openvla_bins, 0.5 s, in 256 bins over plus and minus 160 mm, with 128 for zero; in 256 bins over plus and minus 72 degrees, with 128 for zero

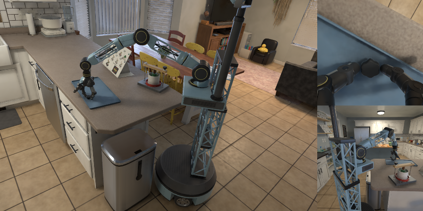R -572 -78 1718, -11 84 53, -87 -34 36, 40, tips 0 -33 176, 30 123 159, 0 31 178, -30 122 159. Base. Camera 923, 10 -85 -52

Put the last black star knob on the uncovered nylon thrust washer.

128 128 128 128 128 128 29 128 136 124 128 118 136 128 113 123 128 118 136 128 128 128
